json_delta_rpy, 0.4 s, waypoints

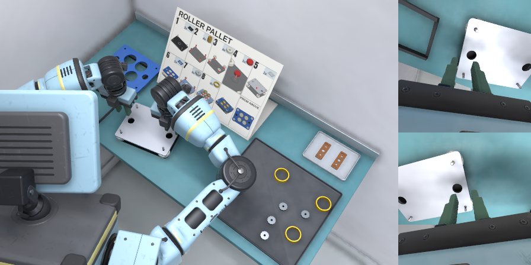R 542 -209 87, 0 0 -100, -23 -97 0, 27. L 585 -29 88, 0 0 -100, -23 -97 0, 27. Base. Camera -94 -442 1231, 48 11 -87, 19 -98 -2

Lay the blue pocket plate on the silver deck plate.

{"right": {"position": {"x": 0.1, "y": 0.1, "z": 1.3}, "rotation": {"roll": 0.0, "pitch": 0.0, "yaw": -0.1}}, "left": {"position": {"x": 0.2, "y": 0.3, "z": 0.0}, "rotation": {"roll": -0.4, "pitch": -0.1, "yaw": -0.4}}, "base": {"forward": 1.0, "left": -1.5, "turn_left": -0.2}}
